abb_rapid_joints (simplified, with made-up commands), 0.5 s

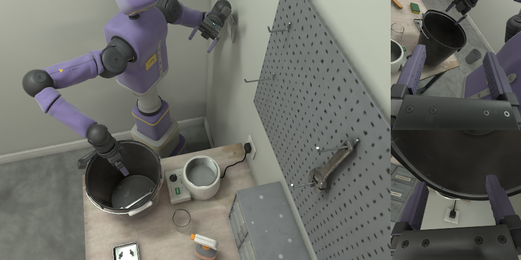R joints 45 119 -70 123 -83 49 -62, 202 -387 343, 22 2 -98, -90 39 -19, 68. L joints 18 45 12 137 -57 69 -2, 235 81 543, 7 -99 -13, -90 -12 42, 68. Torso joints 563. Camera 669 -641 1321, -28 44 -85, 85 53 0
T_ROB_R: MoveAbsJ [45.1,119.5,-69.7,122.7,-82.6,48.6,-61.7], v10, fine, tool0;
T_ROB_R: g_MoveTo 68.0;
T_ROB_L: MoveAbsJ [18.5,45.5,11.7,137.0,-57.1,69.3,-2.0], v10, fine, tool0;
T_ROB_L: g_MoveTo 68.0;
Set_torso [563.0];

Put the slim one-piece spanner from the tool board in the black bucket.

T_ROB_R: MoveAbsJ [49.1,124.8,-64.8,128.4,-78.9,53.1,-60.1], v100, fine, tool0;
T_ROB_L: MoveAbsJ [18.6,45.5,11.5,136.8,-57.2,69.3,-1.9], v10, fine, tool0;
